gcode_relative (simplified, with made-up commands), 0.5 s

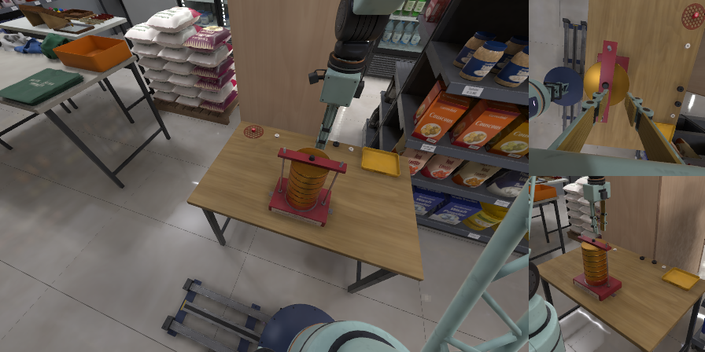R 617 222 392, 0 1 -100, 100 0 0, 42. Base. Camera 51 235 854, 58 21 -79, 34 -94 0

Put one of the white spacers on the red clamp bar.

G91 G1 X93.5 Y-41.5 Z-52.2
